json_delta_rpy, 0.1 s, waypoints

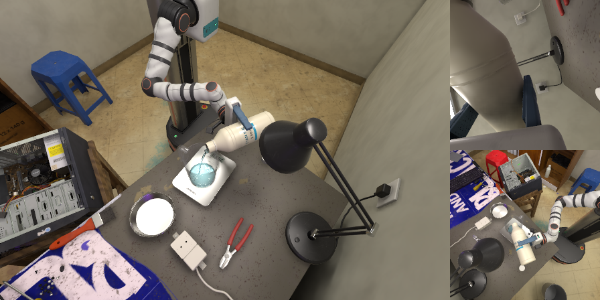R 530 -383 925, 87 -50 0, 2 4 -100, 77. Camera 669 -783 1515, -25 47 -84, 84 54 5

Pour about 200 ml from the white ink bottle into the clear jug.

{"arm": {"position": {"x": 0.1, "y": 0.4, "z": 3.5}, "rotation": {"roll": 1.1, "pitch": -0.9, "yaw": 0.0}, "grip": 0.70}}
